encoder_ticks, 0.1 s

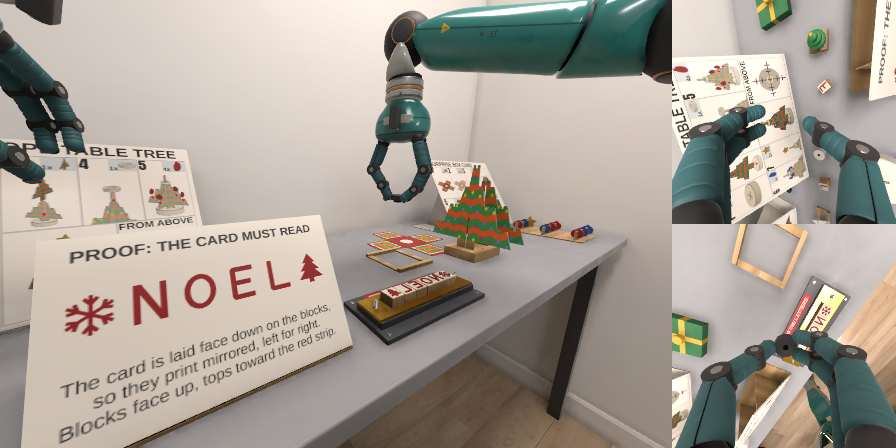R joints 102 62 -57 88 -88 102 3, 562 -215 177, 1 1 -100, -69 -72 -1, 17, tips 0 -17 145, 12 17 146, -12 16 146. L joints 108 88 -63 134 -101 81 -99, 487 220 231, 54 -2 -84, -83 -13 -54, 40, tips 0 29 146, 12 -28 147, -12 -28 146. Torso joints 404. Base. Camera 190 -21 205, 96 -21 -21, -21 -98 0
3208,2753,1400,3049,1042,3211,2083,17,0,-17,145,12,17,146,-12,16,146,3281,3054,1332,3575,898,2970,927,40,0,29,146,12,-28,147,-12,-28,146,404,0,0,2048

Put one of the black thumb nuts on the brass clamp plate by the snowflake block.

3212,2750,1397,3047,1040,3216,2085,2,0,-9,142,12,12,144,-12,9,144,3280,3056,1332,3576,897,2968,926,41,0,29,145,12,-29,147,-12,-28,146,404,-2,-12,2009
